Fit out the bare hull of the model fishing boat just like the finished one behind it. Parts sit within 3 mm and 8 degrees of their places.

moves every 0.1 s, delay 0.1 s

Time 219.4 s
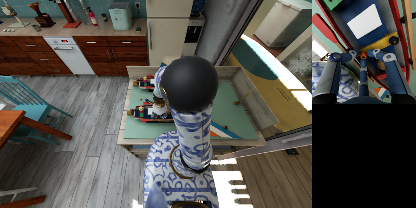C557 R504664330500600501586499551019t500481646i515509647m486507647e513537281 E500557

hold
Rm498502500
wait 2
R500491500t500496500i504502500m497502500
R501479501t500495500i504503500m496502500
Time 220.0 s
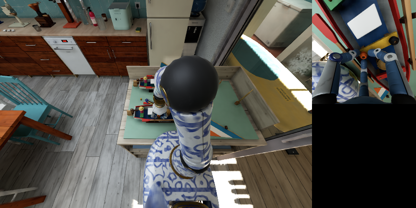C557 R504664330500600501586499551023t500480646i517510647m483510647e513537281 E500557

R505464501
R511454502499501500500
R520452505499503500500
R529456508500506500500
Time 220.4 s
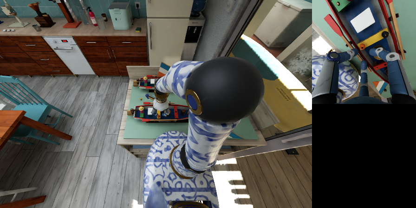C557 R506651331500600501586500550032t500476646i521512647m479512647e526532273 E500557

R537465510500507499500
R545475512500508499500
R553486515499510499500
R559494516499511500500
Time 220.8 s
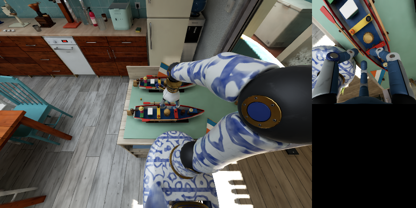C557 R521635335499600501591500542033t500476646i521512647m479512647e542531267 E500557

R562499517500512500500
R564501518500513499500
R565501518500513499500
R565500519500513499500e466510546
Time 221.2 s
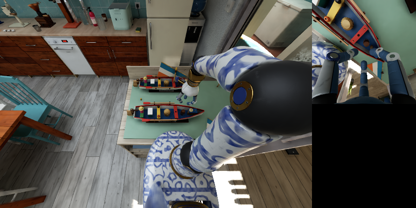C557 R547634342498600500597501525033t500476646i521512647m479512647e537532272 E500557

R566500519501513499500
R566501519501513499500
R566501518500512499500
R564501517500510499500
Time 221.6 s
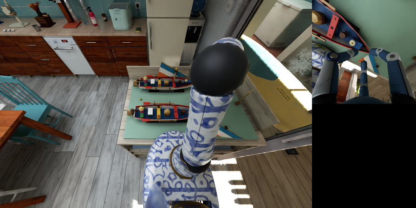C557 R575634350499600500600501506033t500476646i521512647m479512647e528537293 E500557

R556501515501508499500
R547501513501506499500
R534501509501504499500
R523501507
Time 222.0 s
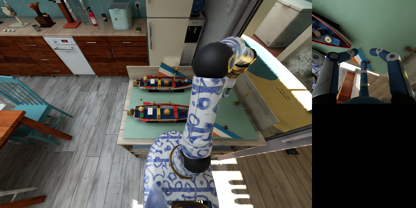C557 R598634356499600500600501494033t500476646i521512647m479512647e537546310 E500557

R511500503501501499500
R503500501
hold
R500500500500500500500
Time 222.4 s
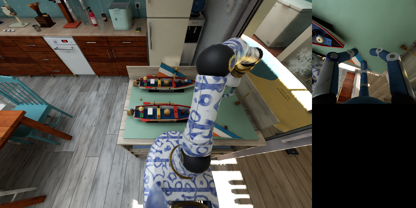C557 R604634358499600501600501492033t500476646i521512647m479512647e540549313 E500557

hold
B500499500
B500492500
B500480500
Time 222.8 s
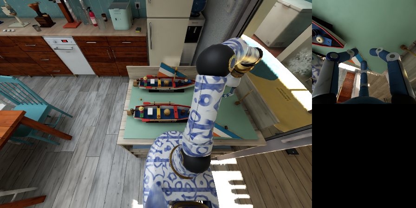C557 R605634358499600500600501492033t500476646i521512647m479512647e541549313 E500557

B500469500
B500462500
B500463500
B500470501
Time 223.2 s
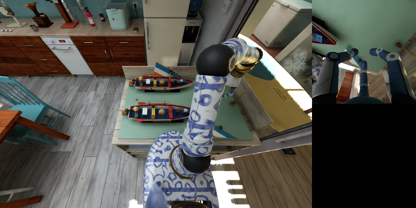C557 R604635358500600501600501492033t500476646i521512647m479512647e540549313 E500557

B500483501
R498499500
hold
hold
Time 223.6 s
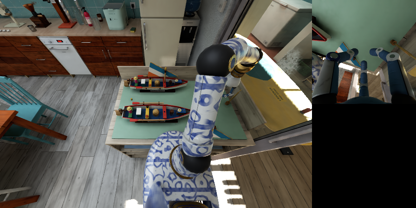C557 R604635358499600501600501492033t500476646i521512647m479512647e540549313 E500557

hold
hold
hold
R506494501
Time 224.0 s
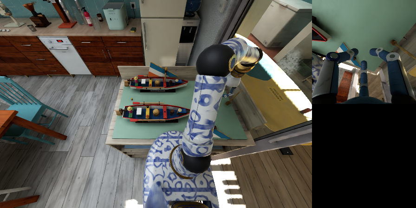C557 R604634358499600501600501492033t500476646i521512647m479512647e540549313 E500557

R516488504500498500500
R533490509500495500500
R550495513500492500500
R562498516500489500500
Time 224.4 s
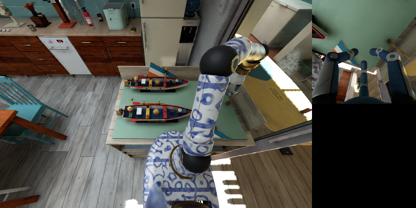C557 R612631360499600500600501495033t500476646i521512647m479512647e546551316 E500557

R566499517501487499500
R561501516501488499500
R551504513501491499500
R534509509501494499500
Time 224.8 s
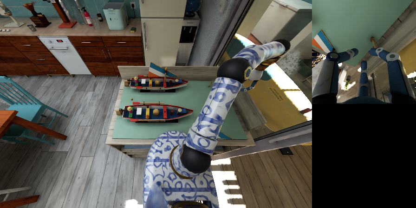C557 R638631367499600500599501512033t500476646i521512647m479512647e570567322 E500557

R519511505
R507507503501499500500
R502502501
hold
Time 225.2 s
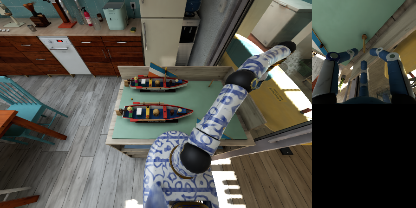C557 R647634370499600500598501518033t500476646i521512647m479512647e582577322 E500557

hold
hold
R500507500i499499499m502499499
R500516500t500504499i495496498m506497498
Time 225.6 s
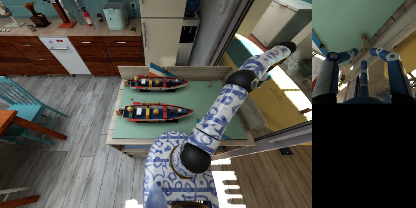C557 R648635370499600501598501518033t500476646i521512647m479512647e582577322 E500557

R500523500500500499500t500502500i499499500m502499500
R500527500i498499500m502499500
R500529500t500504499i495497498m505497498
R500530500t500501500i499500500m501500500e496508508
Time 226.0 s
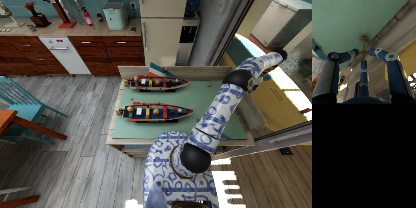C557 R648643370500600500598500518027t500478646i519511646m482510646e580578324 E500557

R500530500t500503499i496498499m504498499e496509507
R500529500t500499501i503502502m497502502e498509506
R500523500e499507504
R500517500e499505502
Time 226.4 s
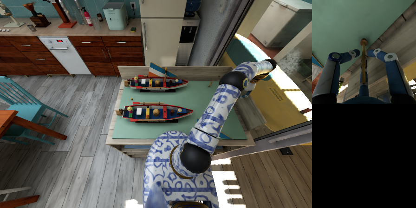C557 R648658369500600500598500518023t500480646i516510646m484509646e579582327 E500557

R500508500e499503501
R500502500
hold
hold
Rt500503500i498498500m503498500
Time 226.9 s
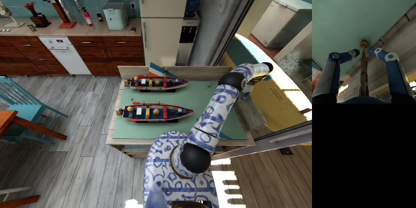C557 R648661370500600500598500518026t500479647i518511647m482511647e579583328 E500557

Rt500505500i496497500m505497500
Rt500505500
Rt500505500i495498500m505497500
Rt500505500i495498500m505497500
Rt500505500i495498500m505497500
